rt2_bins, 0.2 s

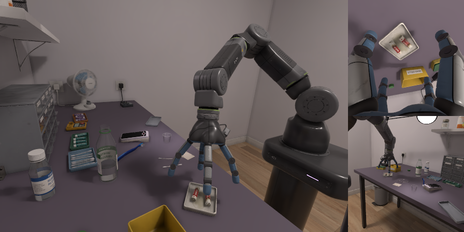R 498 -16 84, 17 26 -95, 53 79 31, 150, tips 0 -86 147, 86 0 147, 0 85 147, -87 0 146. Camera 765 281 375, -47 -83 -31, -88 48 5

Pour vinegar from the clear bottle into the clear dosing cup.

0 129 127 129 126 127 129 0 128 131 128 126 128 128 128 126 128 130 128 128
